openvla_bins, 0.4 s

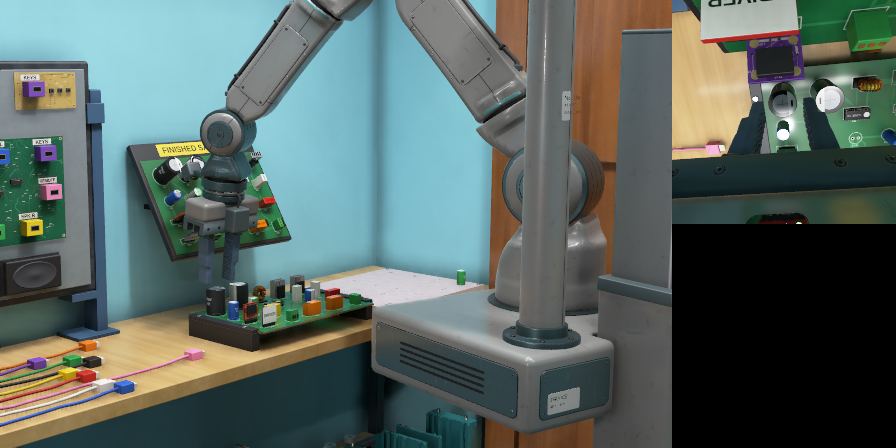R -183 77 1632, -10 96 24, 67 -11 73, 36. Base. Camera 407, 0 -99 -15

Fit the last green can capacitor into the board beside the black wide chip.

168 121 157 124 129 123 84 128 128 128
